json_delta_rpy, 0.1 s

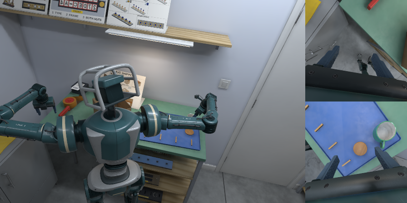R 222 -644 187, 26 23 -94, 61 -79 -3, 92. L 432 356 231, 21 -1 -98, -1 -100 1, 83. Base. Camera -694 104 1104, 74 -32 -59, -33 -94 10

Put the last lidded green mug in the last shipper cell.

{"right": {"position": {"x": 0.1, "y": -0.7, "z": -24.2}, "rotation": {"roll": -0.4, "pitch": -0.1, "yaw": -6.2}}}
